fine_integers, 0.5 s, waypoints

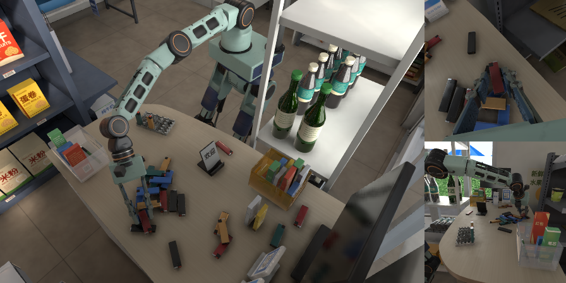R 777 345 48, 23 62 -75, 95 -30 4, 32. Base. Camera 874 769 866, -43 -47 -77, -74 67 0
77720,34547,4799,-21021,-15636,-8410,3157,0,0,0

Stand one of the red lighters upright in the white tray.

77792,34580,3509,-21018,-15631,-8412,3154,-4,5,0
